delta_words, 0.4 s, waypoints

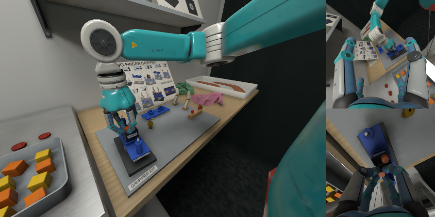R -109 201 254, 5 100 0, 82 -4 -57, 10, tips 0 -10 122, 13 0 123, 0 13 123, -10 0 122. L -298 -84 101, 66 46 60, 67 0 -74, 126, tips 0 73 123, 73 0 123, 0 -73 123, -73 0 123. Base. Head -42 28. Camera 1181, 0 47 88, 100 0 0

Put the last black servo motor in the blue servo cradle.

R down 6 away 1 close 10t501511493i474504482m504473482r517504489 L right 0 B500500500
